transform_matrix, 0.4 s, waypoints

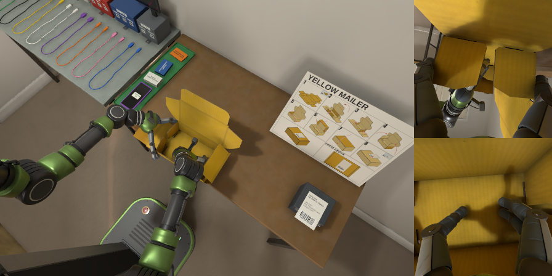R 495 -38 823, 45 -3 -89, 6 -100 7, 56, tips 0 -37 145, 12 35 146, -12 37 147. L 480 81 849, 2 -85 -53, 99 8 -9, 126, tips 0 96 131, 12 -86 141, -12 -103 128. Base. Camera 291 -267 1757, 29 24 -93, 59 -80 -2
right matrix: 0.890 0.064 0.450 0.495 0.090 -0.995 -0.035 -0.038 0.446 0.071 -0.892 0.823; gripper: 0.056; thumb: 0.000 -0.037 0.145; index: 0.012 0.035 0.146; middle: -0.012 0.037 0.147
left matrix: -0.112 0.993 0.019 0.480 0.524 0.076 -0.849 0.081 -0.845 -0.085 -0.529 0.849; gripper: 0.126; thumb: 0.000 0.096 0.131; index: 0.012 -0.086 0.141; middle: -0.012 -0.103 0.128
base: 0.000 0.000 0.000

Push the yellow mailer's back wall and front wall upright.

right matrix: 0.894 0.064 0.443 0.489 0.095 -0.994 -0.048 -0.030 0.437 0.085 -0.895 0.853; gripper: 0.066; thumb: 0.000 -0.045 0.146; middle: -0.012 0.036 0.146
left matrix: -0.105 0.994 0.007 0.481 0.525 0.061 -0.849 0.077 -0.845 -0.086 -0.528 0.849; thumb: 0.000 0.094 0.134; index: 0.012 -0.085 0.141; middle: -0.012 -0.104 0.128
